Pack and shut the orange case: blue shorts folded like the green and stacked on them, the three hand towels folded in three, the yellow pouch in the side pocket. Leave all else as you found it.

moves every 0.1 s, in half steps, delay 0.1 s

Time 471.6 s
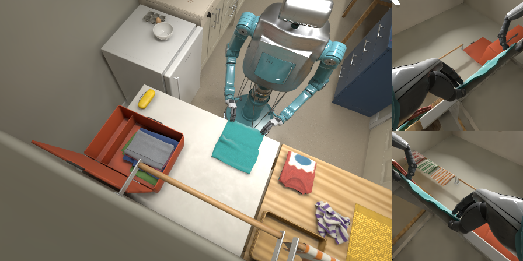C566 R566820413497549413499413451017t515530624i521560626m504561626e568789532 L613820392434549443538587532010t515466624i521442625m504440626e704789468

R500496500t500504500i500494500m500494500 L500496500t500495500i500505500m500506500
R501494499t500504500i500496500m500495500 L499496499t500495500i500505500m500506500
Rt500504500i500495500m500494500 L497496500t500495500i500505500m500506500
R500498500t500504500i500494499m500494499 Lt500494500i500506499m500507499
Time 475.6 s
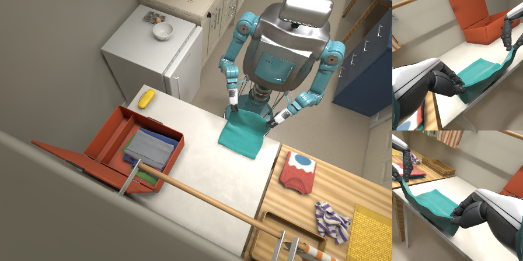C566 R565786411530593480476487404000t515538625i522549625m505549626e553789502 L611786390466593511560513579000t515460625i522449626m502451625e689789437

R483492468514500494500 L483492468514500494500e475482444
R489494479508500497500 L491494480508500497500e492486459
hold
L500500500
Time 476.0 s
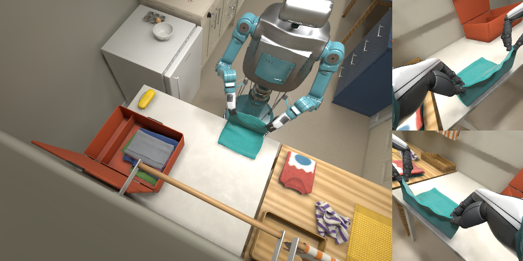C566 R563785407533594487476495403000t515538625i522549625m505549626e550787494 L609785385469593517560505580000t515460625i522449626m502451625e686787429

hold
hold
hold
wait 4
R492506485507500496500 L492504485507500496500
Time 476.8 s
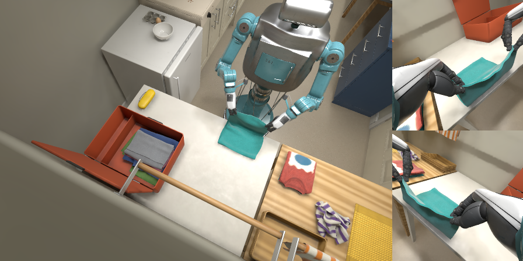C566 R563785407533594486476494403000t515538625i522549625m505549626e550787494 L609785385469593517560506580000t515460625i522449626m502451625e686787429

R485510467512500493500 L485510467514500494500
R480514457517500491500e476476453 L480514457517500494500e479476453
R482514458518500492500e465470456 L482514458515500492500e488472448
R480512460517500494500e472470457 L482512461515500492500e484470450
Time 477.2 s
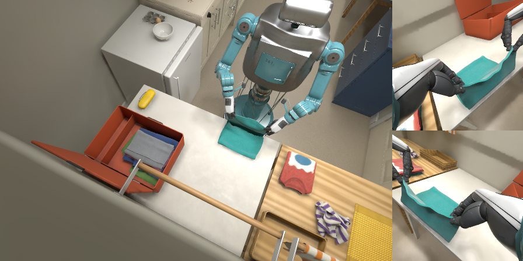C566 R560787401537593495476504403000t515538625i522549625m505549626e545782486 L606788379473593525560496580000t515460625i522449626m502452625e682783421

R479514461515500492500 L480514460515500492500
R482520464514500494500 L483520462515500492500
R485524467512500493500 L485524467514500494500
R488526469511500494500e488478472 L486526471513500495500e485480475
